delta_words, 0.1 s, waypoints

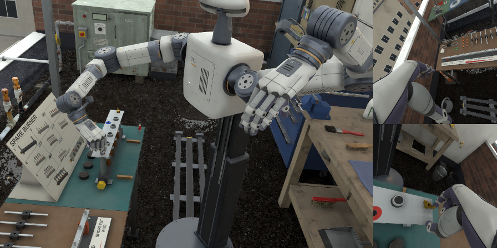R -280 807 1075, 0 100 0, 92 0 -39, 19, tips 15 24 124, 15 72 126, 6 43 73, -10 41 63, -22 40 57. L 206 337 612, 0 100 0, 84 0 54, 96, tips 15 12 123, 21 -106 124, 4 -106 125, -13 -107 122, -28 -104 102. Base. Camera 1832, 5 52 86, 99 -10 0

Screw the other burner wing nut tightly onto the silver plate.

R left 8 away 5 ccw 1 close 1t500499500i500497500m500500501r500500501l500500500 L right 0 B500500500
